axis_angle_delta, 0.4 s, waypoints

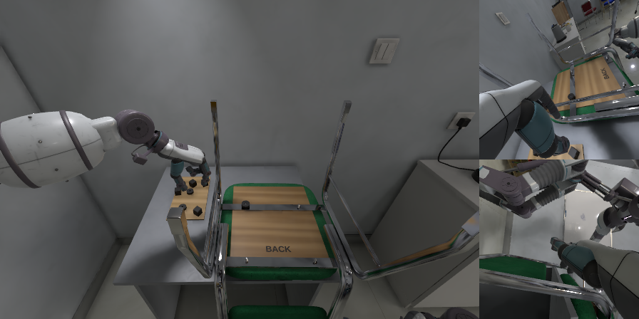R 441 -319 696, 62 69 -37, -61 72 33, 0, tips 83 118 98, 33 101 130, 7 105 137. L 717 151 956, 1 -1 -100, -39 92 -2, 26, tips 21 -26 154, 22 -90 155, 9 -54 92. Base. Head 0 35. Camera 226 0 1402, 81 0 -58, 0 -100 0

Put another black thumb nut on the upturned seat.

right position: 0.0 0.0 0.0; thumb: 0.1 0.0 0.0; index: 0.0 0.0 0.0; middle: 0.0 0.0 0.0
left position: 6.9 9.3 -10.9; rotation: 0.02 0.01 -1.00 12.0; gripper: 2.7; thumb: 0.0 0.0 0.0; index: 0.0 0.1 0.0; middle: 0.0 0.0 0.0
base: 0.0 0.0 0.0
